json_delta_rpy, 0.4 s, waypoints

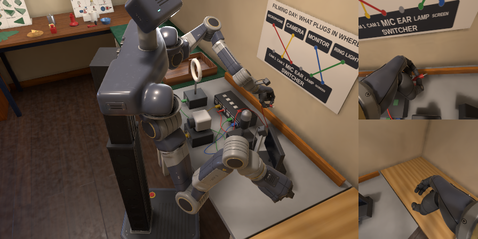R 441 -328 319, 24 35 -90, 82 -57 0, 29, tips 15 25 124, 23 69 126, 6 69 125, -10 40 66, -21 39 60. L 577 214 204, 35 -32 -88, -72 -70 -3, 1, tips 18 -35 106, 18 -56 109, 7 -45 62, -10 -43 56, -22 -42 51. Base. Camera 160 -791 1011, -3 75 -67, 100 2 -1

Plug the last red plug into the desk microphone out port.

{"right": {"position": {"x": 1.4, "y": -0.8, "z": -0.7}, "rotation": {"roll": 0.1, "pitch": 0.1, "yaw": 0.0}, "thumb": {"thumb_x": 0.0, "thumb_y": 0.2, "thumb_z": -0.2}, "little": {"little_x": 0.3, "little_y": 0.0, "little_z": 0.2}}, "left": {"position": {"x": 0.9, "y": -0.8, "z": -0.3}, "rotation": {"roll": 0.1, "pitch": 0.1, "yaw": 0.0}, "grip": 0.00, "thumb": {"thumb_x": 0.7, "thumb_y": -6.2, "thumb_z": -3.1}, "index": {"index_x": 0.9, "index_y": 6.0, "index_z": -3.1}, "middle": {"middle_x": 0.0, "middle_y": -0.1, "middle_z": 0.0}, "ring": {"ring_x": -0.1, "ring_y": -0.4, "ring_z": 0.4}, "little": {"little_x": 0.7, "little_y": -0.1, "little_z": 0.9}}, "base": {"forward": -50.1, "left": -67.5, "turn_left": 12.9}}
